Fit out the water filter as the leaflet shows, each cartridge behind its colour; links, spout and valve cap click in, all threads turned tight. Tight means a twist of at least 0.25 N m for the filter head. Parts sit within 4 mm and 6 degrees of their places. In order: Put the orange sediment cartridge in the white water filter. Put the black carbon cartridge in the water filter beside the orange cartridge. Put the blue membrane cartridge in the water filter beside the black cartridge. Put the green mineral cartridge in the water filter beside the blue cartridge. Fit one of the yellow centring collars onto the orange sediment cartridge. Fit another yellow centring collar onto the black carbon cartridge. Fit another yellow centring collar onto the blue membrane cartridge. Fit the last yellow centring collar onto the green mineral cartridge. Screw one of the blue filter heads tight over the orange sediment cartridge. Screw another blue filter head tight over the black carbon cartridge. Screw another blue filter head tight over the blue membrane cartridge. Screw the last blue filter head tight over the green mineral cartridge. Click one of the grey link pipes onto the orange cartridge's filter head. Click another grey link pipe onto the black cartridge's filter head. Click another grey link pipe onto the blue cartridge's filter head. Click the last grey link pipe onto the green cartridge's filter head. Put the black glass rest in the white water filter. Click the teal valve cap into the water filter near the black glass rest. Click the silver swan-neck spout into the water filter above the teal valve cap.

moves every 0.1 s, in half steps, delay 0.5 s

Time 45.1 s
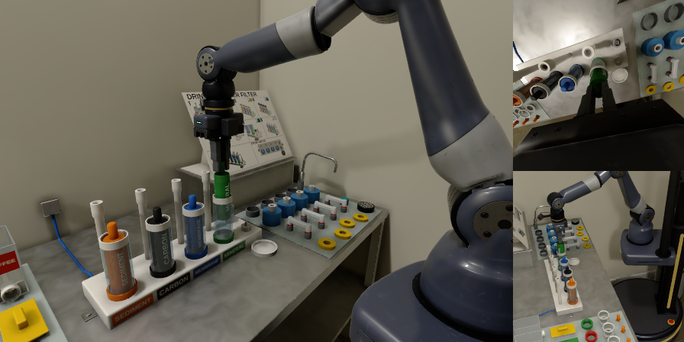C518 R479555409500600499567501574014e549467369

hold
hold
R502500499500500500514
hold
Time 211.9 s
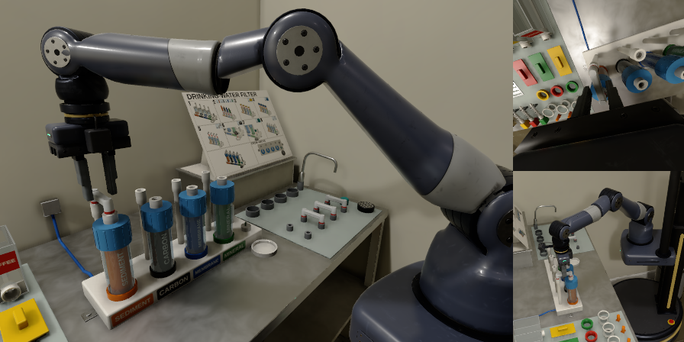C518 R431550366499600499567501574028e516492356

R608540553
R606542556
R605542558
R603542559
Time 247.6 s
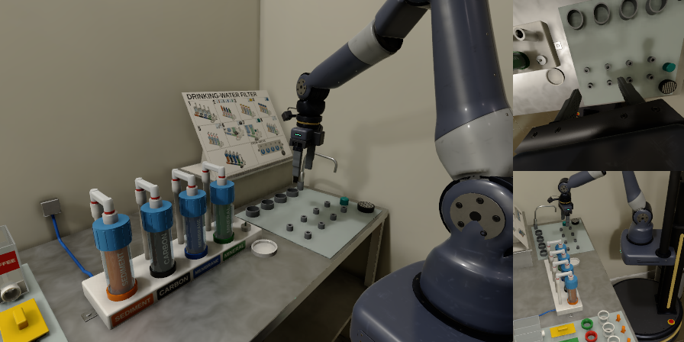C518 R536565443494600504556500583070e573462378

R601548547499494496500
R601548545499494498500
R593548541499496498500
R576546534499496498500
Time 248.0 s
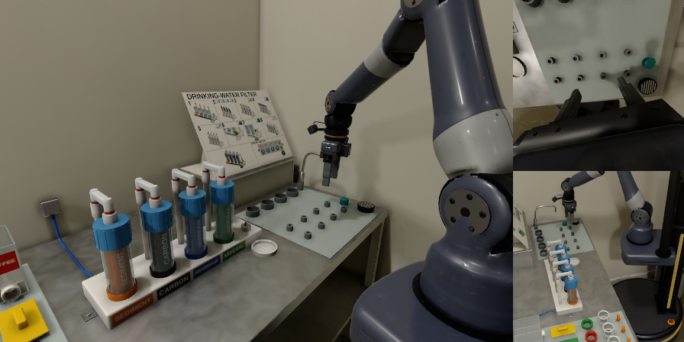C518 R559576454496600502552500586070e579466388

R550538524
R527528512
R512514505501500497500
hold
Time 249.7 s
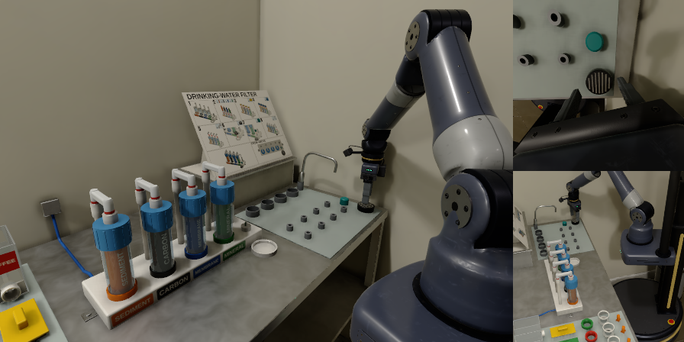C518 R594596470499600500546500589070e592479409

hold
hold
R501498497500500500460
R501498497500500500460
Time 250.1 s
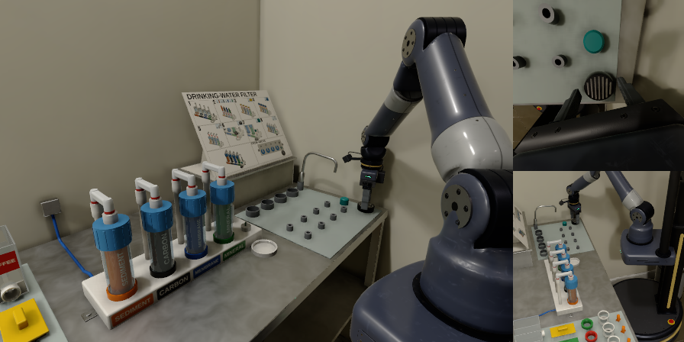C518 R594602470499600500546500589070e592482411

R499498498500500500460
R499500498500500500460
R499500498500500500490
R502500499500500500490
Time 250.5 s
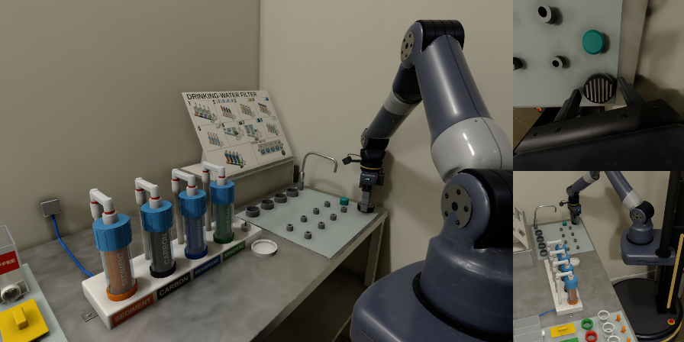C518 R594604470499600500546500589068e592483412

R502500499500500500490
hold
hold
hold
hold
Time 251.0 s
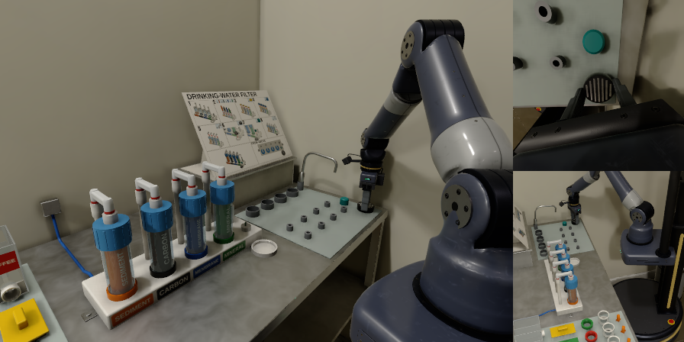C518 R594604470500600500546500589053e592483412

R496482493
R484468482
R461464458
R439470434
R423480420
R416490416
R412496417
R408498418
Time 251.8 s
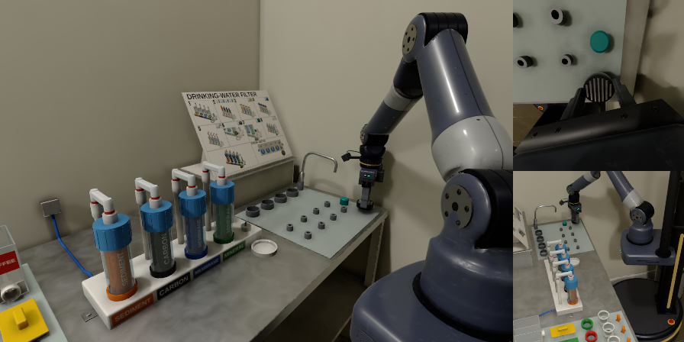C518 R591599467500600500546500589053e591480410

R406498423
R403498426
R400498432
R397498435
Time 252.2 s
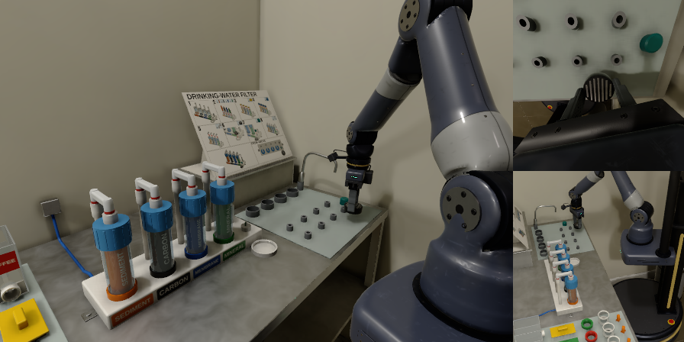C518 R574596450500600501546499589053e583472399

R396500439
R394500444
R390500447
R390502452
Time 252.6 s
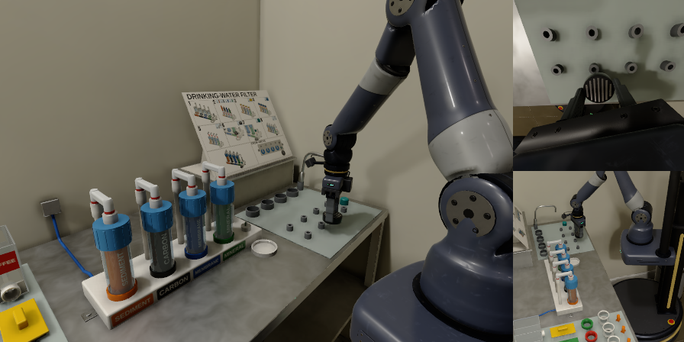C518 R553596433500600500546500589053e573467390

R398506457
R414510463
R437512474
R462514485
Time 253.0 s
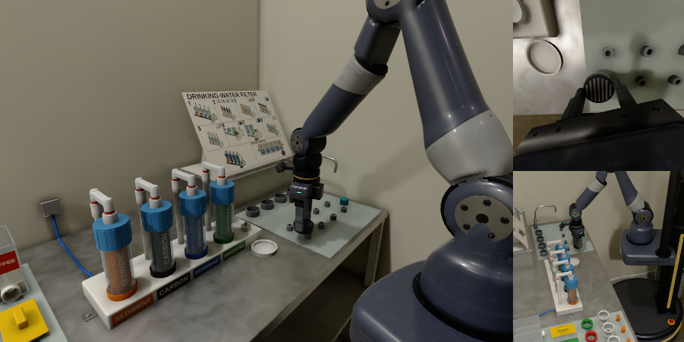C518 R527596418500600500546500589053e558468382

R486510494
hold
R501498502
hold
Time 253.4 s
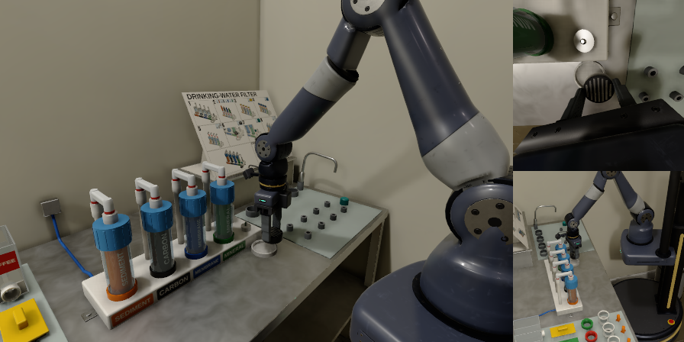C518 R509597411500600500546500589053e550471379

R502500499
R502510499
R502518499
R502520499
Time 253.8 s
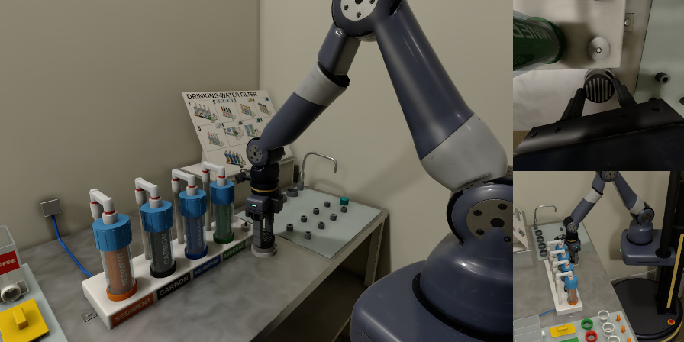C518 R506599409500600500546500589053e546473379

R504518499
R503510501
hold
hold
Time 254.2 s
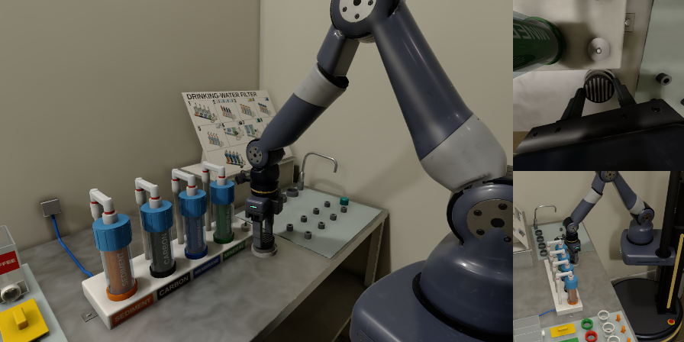C518 R505601410500600500546500589053e545473380

hold
hold
hold
R504500499
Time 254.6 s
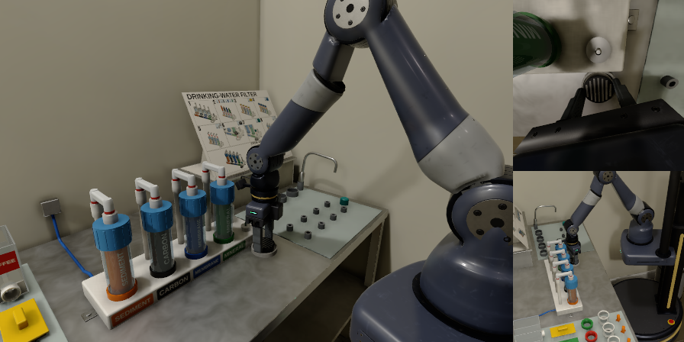C518 R506604410500600500546500589053e544475381

hold
hold
hold
R503500501500500500512
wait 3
R502488499
R502470499
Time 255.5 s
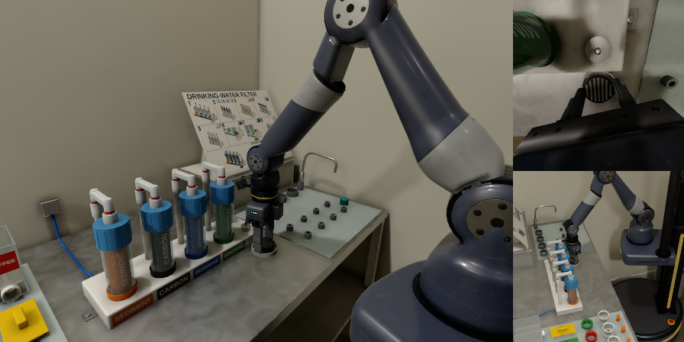C518 R506604410500600500546500589053e544475381

R518452509
R542436524501500502500
R568438541501498504478
R591456555502496506500
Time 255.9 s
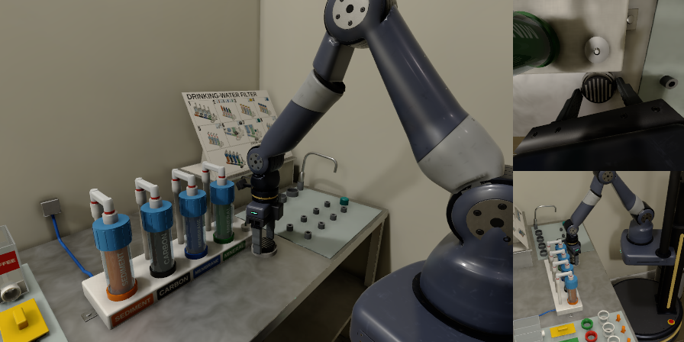C518 R506604410500600500546500589065e544475382

R603476565502496506500
R604490569502496506500
R604498574502496506500
R599502577504494507500
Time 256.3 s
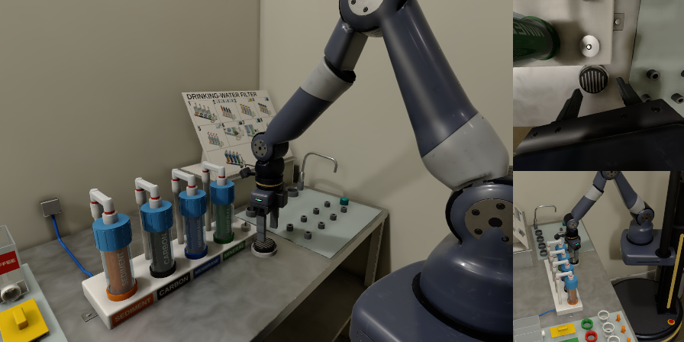C518 R512593413499600500546500589065e555468378

R596502582504494507500
R593502586504496507500
R588502591504496505500
R583500595504494505500
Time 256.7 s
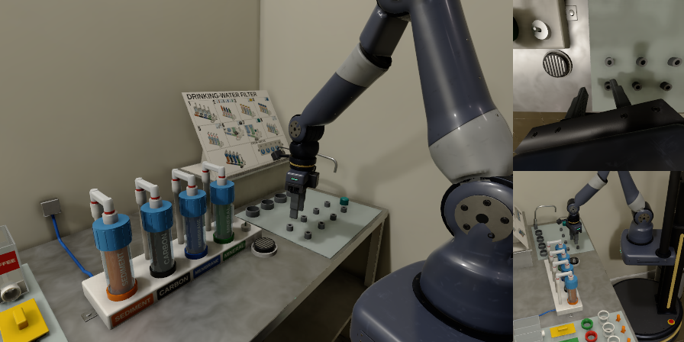C518 R534588428494600501543502590043e568465383

R578502597504496507500
R576506599504496505500
R572510599504496505500
R560518588504496505500
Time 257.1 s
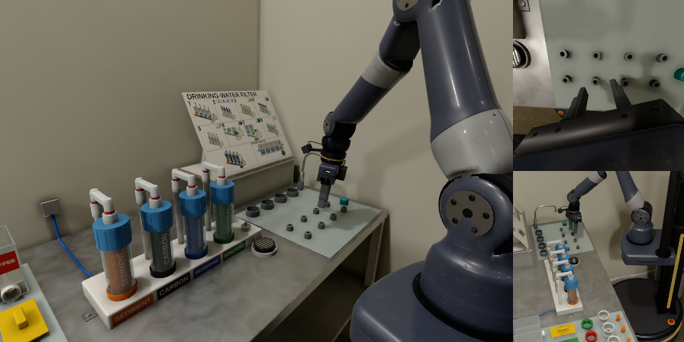C518 R552588444488599503539502592043e576466389

R544524566
R528528539
R512522519
R506510504
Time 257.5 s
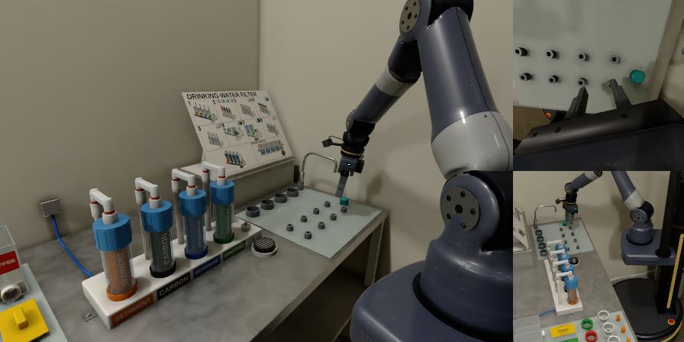C518 R570589466483598505536501593043e585473401

hold
R499498498
hold
R497504499
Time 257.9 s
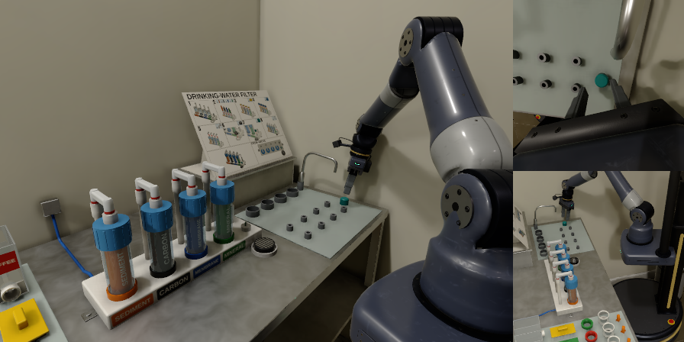C518 R580594480481598506534501594043e591483412

R492514501
R490524501
R494532502
R498534501
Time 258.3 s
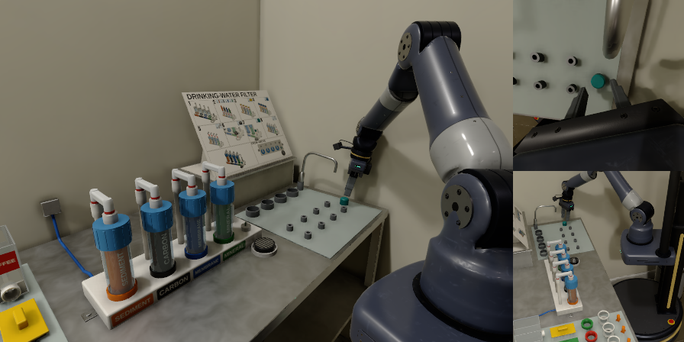C518 R581596481481598506534501594043e591484413

R499526498
R499514498
R499504498
hold
